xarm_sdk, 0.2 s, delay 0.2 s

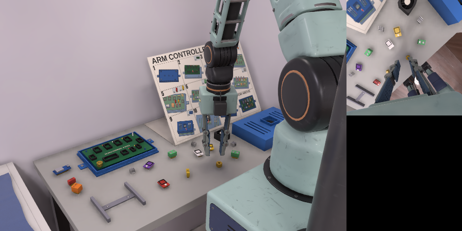R 405 -144 67, 1 0 -100, -55 -83 -1, 31. Base. Camera -210 448 598, 72 -52 -45, -59 -81 -1
arm.set_servo_cartesian([404.8, -144.2, 67.1, -179.7, -0.5, -33.5])
arm.set_gripper_position(188)
base.move(0.0, 0.0, 0.0)

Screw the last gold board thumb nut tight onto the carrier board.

arm.set_servo_cartesian([394.7, -159.6, 50.7, -179.9, -0.4, -27.0])
base.move(0.1, 0.0, 0.0)
